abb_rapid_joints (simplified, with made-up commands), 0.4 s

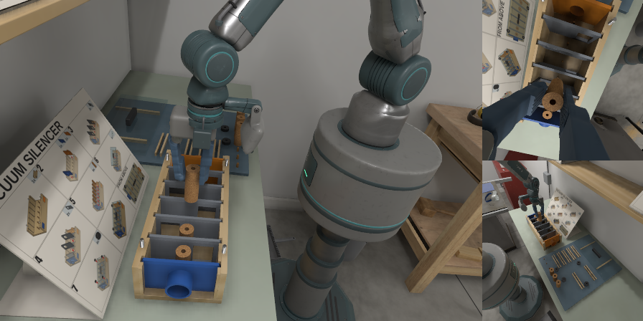R joints -37 31 109 -1 40 -61, 445 311 198, 0 -1 -100, -99 -14 0, 29. Torso joints 320. Base. Camera 353 820 621, 2 -81 -58, -98 -12 14
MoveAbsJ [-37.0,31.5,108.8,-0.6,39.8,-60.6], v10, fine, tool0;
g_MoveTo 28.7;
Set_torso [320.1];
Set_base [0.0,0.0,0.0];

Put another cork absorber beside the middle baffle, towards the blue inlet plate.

MoveAbsJ [-37.2,33.3,108.9,-0.2,37.5,-60.8], v50, fine, tool0;
g_MoveTo 0.0;
Set_base [0.1,0.1,0.0];
